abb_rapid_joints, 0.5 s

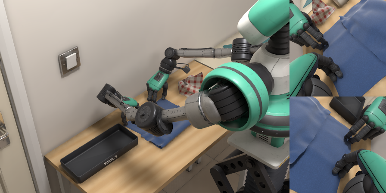R joints 58 6 -55 31 85 -66 -83, 560 -36 15, 1 -1 -100, 0 100 -1, 40, tips 15 19 124, 24 74 125, 6 73 125, -10 40 66, -22 39 60. L joints 53 19 -48 41 85 -72 -88, 553 142 15, 1 0 -100, 0 100 0, 39, tips 15 -20 124, 23 -74 125, 6 -74 125, -10 -41 66, -22 -39 59. Torso joints 325. Base. Camera -501 1024 1227, 58 -53 -62, -69 -72 -3
T_ROB_R: MoveAbsJ [58.4,5.8,-54.8,31.1,84.8,-65.8,-83.2], vmax, fine, tool0;
T_ROB_R: g_MoveTo 39.7;
T_ROB_R: Set_thumb [15.4,18.7,124.0];
T_ROB_R: Set_index [24.1,73.5,125.1];
T_ROB_R: Set_middle [6.1,73.5,124.9];
T_ROB_R: Set_ring [-9.8,40.1,66.3];
T_ROB_R: Set_little [-21.7,38.8,59.9];
T_ROB_L: MoveAbsJ [53.0,19.0,-47.7,41.1,84.6,-72.1,-88.0], vmax, fine, tool0;
T_ROB_L: g_MoveTo 39.1;
T_ROB_L: Set_thumb [15.2,-19.6,124.0];
T_ROB_L: Set_index [23.3,-73.9,124.9];
T_ROB_L: Set_middle [6.0,-73.6,124.8];
T_ROB_L: Set_ring [-9.7,-40.6,65.6];
T_ROB_L: Set_little [-21.7,-38.7,59.4];
Set_torso [324.7];
Set_base [0.0,0.0,0.0];

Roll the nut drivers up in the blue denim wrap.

T_ROB_R: MoveAbsJ [59.1,3.6,-54.5,27.0,85.0,-65.4,-85.1], vmax, fine, tool0;
T_ROB_R: g_MoveTo 18.0;
T_ROB_R: Set_thumb [15.4,23.2,124.1];
T_ROB_R: Set_index [24.1,66.7,125.2];
T_ROB_R: Set_middle [6.2,66.5,124.9];
T_ROB_R: Set_ring [-9.9,40.4,66.7];
T_ROB_R: Set_little [-21.6,38.8,60.0];
T_ROB_L: MoveAbsJ [53.5,17.7,-47.8,38.9,84.5,-71.7,-88.8], vmax, fine, tool0;
T_ROB_L: g_MoveTo 17.9;
T_ROB_L: Set_thumb [15.2,-23.6,124.0];
T_ROB_L: Set_index [23.3,-67.6,125.0];
T_ROB_L: Set_middle [6.1,-67.0,124.9];
T_ROB_L: Set_ring [-9.8,-40.6,65.7];
T_ROB_L: Set_little [-21.5,-38.7,59.5];
Set_base [0.1,0.0,0.0];
